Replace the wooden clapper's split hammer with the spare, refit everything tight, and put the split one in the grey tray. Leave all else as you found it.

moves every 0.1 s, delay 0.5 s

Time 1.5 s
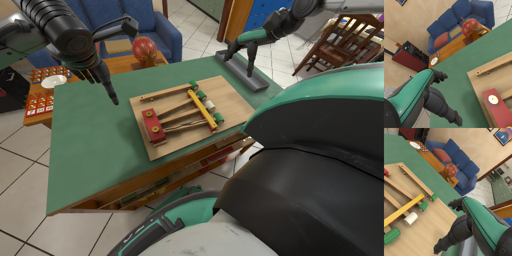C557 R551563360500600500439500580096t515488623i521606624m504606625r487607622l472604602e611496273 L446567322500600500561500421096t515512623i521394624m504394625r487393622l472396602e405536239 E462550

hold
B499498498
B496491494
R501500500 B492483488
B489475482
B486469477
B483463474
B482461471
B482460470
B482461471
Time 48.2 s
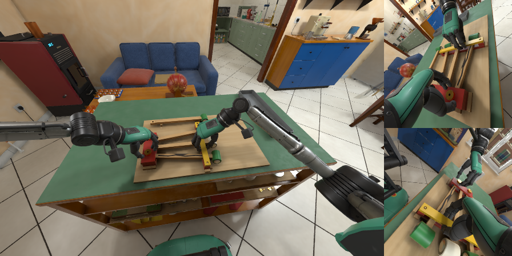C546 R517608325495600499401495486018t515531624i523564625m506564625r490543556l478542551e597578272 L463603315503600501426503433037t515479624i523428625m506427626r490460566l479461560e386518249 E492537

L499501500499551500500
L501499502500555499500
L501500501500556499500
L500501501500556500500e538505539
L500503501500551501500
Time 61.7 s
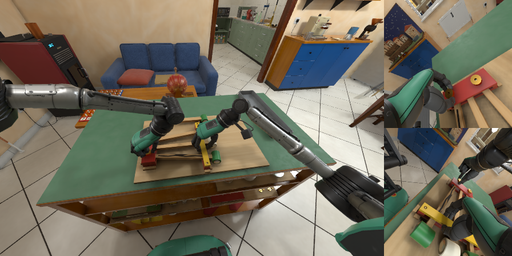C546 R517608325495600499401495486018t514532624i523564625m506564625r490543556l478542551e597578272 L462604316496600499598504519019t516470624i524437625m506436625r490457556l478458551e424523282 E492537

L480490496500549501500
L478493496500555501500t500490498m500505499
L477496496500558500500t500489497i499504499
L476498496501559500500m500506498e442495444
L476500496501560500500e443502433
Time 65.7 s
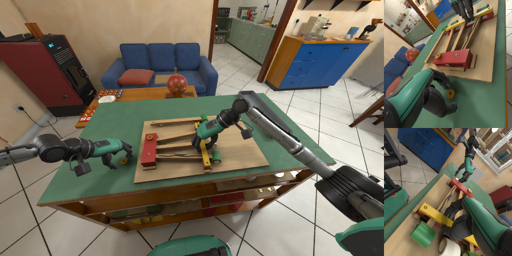C546 R517608325495600499401495486018t515532624i523564625m506564625r490543556l478542551e597578272 L435613313502600501438502422041t515483624i524428625m506427625r490460566l478461559e377530230 E492537

L522493521499556499500e532503564
L523498522500558500500e544503568
L523499522501558500500e554504566
L523500521500558500500e564507560
L521502520500555501500e570509552
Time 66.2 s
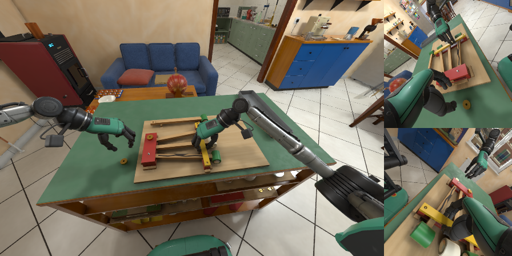C546 R517608325495600499401495486018t515532624i523564625m506564625r490543556l478542551e597578272 L442597320502600499403501475038t515480625i524427625m506427625r490460566l478461559e381529244 E492537

L519505518500550501500e572509541
L515507515500541501500
L511509511499532501500
L506511507500521501500
L502513504500510501500
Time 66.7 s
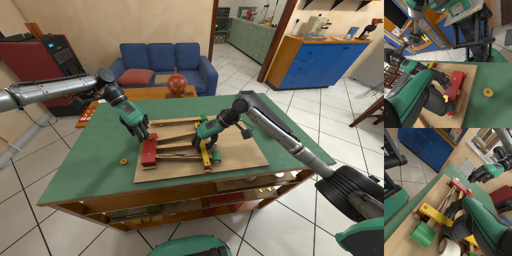C546 R517608325495600499401495486018t515532624i523564625m506564625r490543556l478542551e597578272 L454597332502600497436503577037t515479625i524427625m506427625r490460566l478461559e410533276 E492537

L499513502
L499513500501501501500
L499508500
Rt500511496 L499503500500500501500
hold
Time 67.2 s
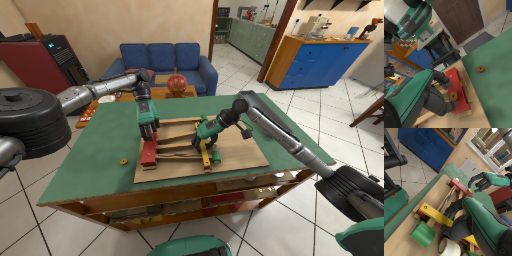C546 R517608325495600499401495486018t515532624i523564625m506564625r490543556l478542551e597578272 L459601336502600495472505596037t515479625i524427625m506427625r490460566l478461559e436539286 E492537

L500500500
Lt500499500i500501500m500501500
L500500500t500493500i500506500m500507500
L501500500t500489500i500511500m500511500
L501500500500498500500t500494499i499503500m500502499
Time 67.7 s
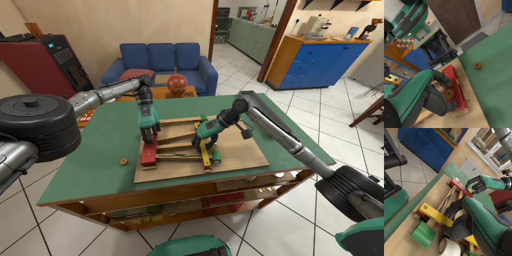C546 R517608325495600499401495486018t515532624i523564625m506564625r490543556l478542551e597578272 L459605336501600495473505596037t515479625i524427625m506427625r490460566l478461559e437541286 E492537

L500500500500494500500t499500500i499501500m500501500
L500500500500487500500t499500500i500501500m500501500
L500500500500480500500t501488497i499507498m500507498r500500499l501500499
L499500499500477500500t502478493i499512497m500511496r500500497l501500497e472495494
L499500499500476500500t503473489i498514495m499514494
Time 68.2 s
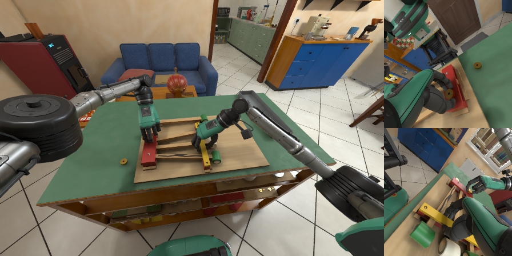C546 R517608325495600499401495486018t515532623i523564625m506564625r490543556l478542551e597578272 L459605336501600495472505596022t516471625i524435625m506434625r490460566l478461559e438541286 E492537

L500499499500476500500t504474490i498512496r500500497
L500499500500476500500i498512496r500500497l500500498
L500499500500483499500l500500498
Lr500500497l500499498
hold
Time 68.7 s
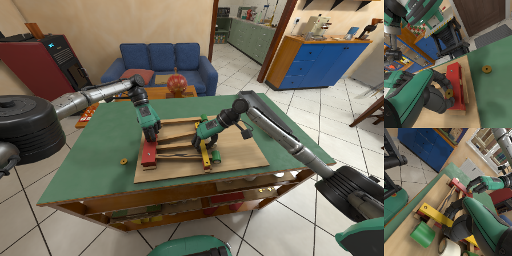C546 R517608325495600499401495486018t514532623i523564625m506564625r490543556l478542551e597578272 L459605336501600496442504581018t513469624i524438625m506435625r490460563l479461557e427540283 E492537

Rt501510497 L501499499501500500500r500499497l500499498
hold
L500499500500500500500
L500499500t505476491m501512495r500499499l500499498
hold
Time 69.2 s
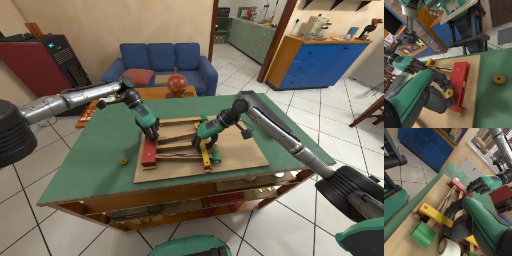C546 R517608325495600499401495486018t514532623i523564625m506564625r490543556l478542551e597578272 L459605336503600496424505565017t514468624i524438625m505436625r490460559l479460554e419540280 E492537

Lt505477492r499499499
L500499499500494500500t504480493i497510497m500510496r499499499
L500499499500486500500t504482494m500509497
L500499499500476500500t503483494i498509497e473494486
L500499499501466500500t503484495m500508497
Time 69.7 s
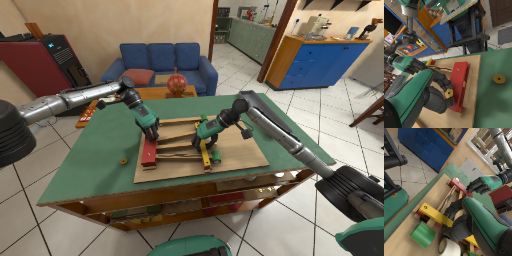C546 R517608325495600499401495486018t515532623i523564625m506564625r490543556l478542551e597578272 L459605336503600496424504565017t514469624i525438625m506436625r490458557l478458551e418540280 E492537

L500499499501456500500t502484495i498509497r500499500e457490471
L500499499500447500500t502485495
L500499499500447499500i498508498e463482466
L500499499501452499500t502485496m499507498
L501499499501457500500
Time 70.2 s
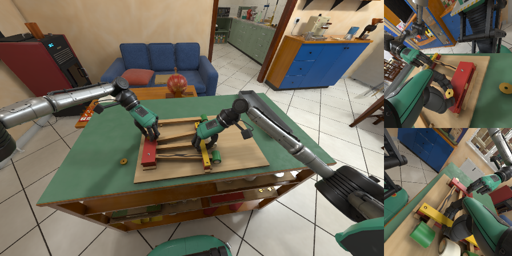C546 R517608325495600499401495486018t515531623i523564625m506564625r490543556l478542551e597578272 L459605336503600497407503537018t515469624i524437625m506436625r490458556l478458551e408538275 E492537

L501499500501467500500e495471490
L501499500501476499500
L501499500500481499500
Re500500501 L502499500500482500500e514468505
L502499500500483500500
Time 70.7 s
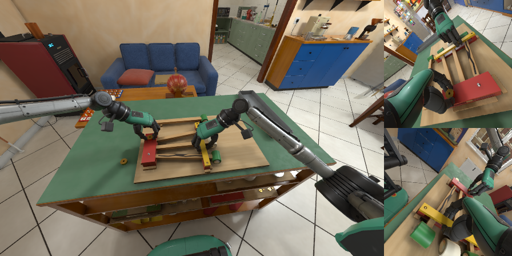C546 R517608325495600499401495486018t515531623i523564625m506564625r490543556l478542551e597578272 L459605336503600500412502452018t515470624i524437625m506437625r490457556l478458551e392528261 E492537

L501499499500483500500t504485495i499506498e521467507
L502499498499481500500e507489502
L502500499499475500500e489518497
L501499500500470501500m501506497e482533497
L500499501501468501500e489534500
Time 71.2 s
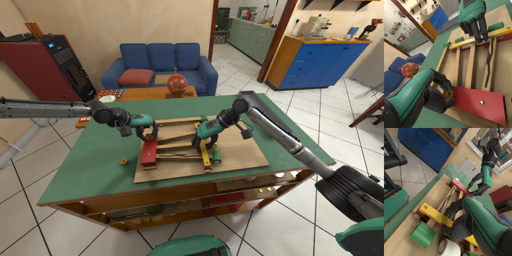C546 R517608325495600499401495486018t515531623i523564625m506564625r490543556l478542551e597578272 L460605336503600502436503423018t514470624i524438625m505437625r490457556l478458551e397512262 E492537

L500499501500462501500
L500499502500451500500
L501500502500444500500e530508530
L500499502500441501500
L500499501500440502500e544509533
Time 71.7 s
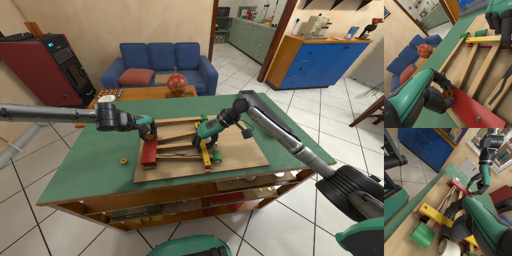C546 R517608325495600499401495486018t515531624i523563625m506564625r490543556l478542551e598578272 L460605335501600503476503403018t514470624i524438625m506436625r490457556l478458551e395519261 E492537

L500499501499440502500e547511530
L500499501499440501500e547510525
L499499501499440501500
L499499501499447501500
L499499500499459501500e527515509
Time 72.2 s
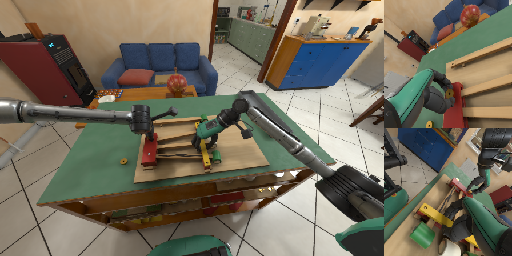C546 R517608325495600499401495486018t515531623i523563625m506564625r490543556l478542551e597578272 L460605336498600503567503425018t515470624i524438625m506437625r490457556l478458551e409525275 E492537

L499499500499474501500
L499499500499488500500
hold
hold
L500500500500499500500t502492498i499503499m500503499
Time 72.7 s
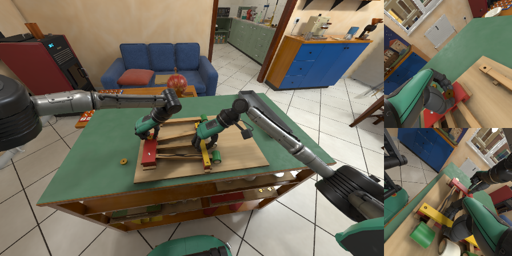C546 R517608325495600499401495486018t515531623i523563625m506564625r490543556l478542551e597578272 L460605336495600499599505515018t514470624i524438625m506436625r490457556l478458551e428532284 E492537

L501499500500500500500t500499500i500499500m500501500
L501498500500508500500t500501500m500499500
L500497500499520500500t500502500i500499500m500499500
L500496500499537500500t501502500i500498500m500499500
L501496499499551500500t500503500i500497500m500498500e468479488
L500497498499557500500t501506500i500492500m500494500r500502503l500501503e461476482
